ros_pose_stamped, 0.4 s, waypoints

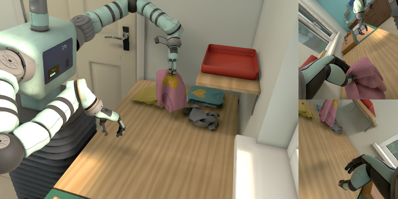R 380 -128 152, 0 0 -100, 94 35 0, 30, tips 13 18 104, 18 61 105, 3 61 105. L 503 243 246, 4 -11 -99, -33 94 -11, 4, tips 14 -33 103, 18 -49 105, 3 -50 105. Base. Camera 707 -765 723, -25 82 -52, 95 30 2
right_pose: {position: {x: 0.3802, y: -0.1278, z: 0.1520}, orientation: {x: 0.572, y: 0.820, z: 0.000, w: 0.003}}
right_gripper: {position: 0.0300}
right_thumb: {thumb_x: 0.0126, thumb_y: 0.0181, thumb_z: 0.1043}
right_index: {index_x: 0.0180, index_y: 0.0607, index_z: 0.1052}
right_middle: {middle_x: 0.0035, middle_y: 0.0607, middle_z: 0.1054}
left_pose: {position: {x: 0.5032, y: 0.2429, z: 0.2456}, orientation: {x: -0.168, y: 0.984, z: -0.056, w: 0.010}}
left_gripper: {position: 0.0037}
left_thumb: {thumb_x: 0.0144, thumb_y: -0.0332, thumb_z: 0.1034}
left_index: {index_x: 0.0182, index_y: -0.0495, index_z: 0.1046}
left_middle: {middle_x: 0.0029, middle_y: -0.0496, middle_z: 0.1046}
base: {forward: 0.0000, left: 0.0000, turn_left: 0.000}

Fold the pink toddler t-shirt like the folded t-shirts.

right_pose: {position: {x: 0.3803, y: -0.1280, z: 0.1519}, orientation: {x: 0.572, y: 0.820, z: -0.001, w: 0.003}}
right_thumb: {thumb_x: 0.0125, thumb_y: 0.0186, thumb_z: 0.1043}
right_index: {index_x: 0.0180, index_y: 0.0601, index_z: 0.1051}
right_middle: {middle_x: 0.0035, middle_y: 0.0602, middle_z: 0.1053}
left_pose: {position: {x: 0.5022, y: 0.2225, z: 0.2340}, orientation: {x: -0.065, y: 0.997, z: -0.049, w: 0.002}}
left_gripper: {position: 0.0000}
left_thumb: {thumb_x: 0.0144, thumb_y: -0.0426, thumb_z: 0.1000}
left_index: {index_x: 0.0176, index_y: -0.0423, index_z: 0.1020}
left_middle: {middle_x: 0.0032, middle_y: -0.0469, middle_z: 0.1034}
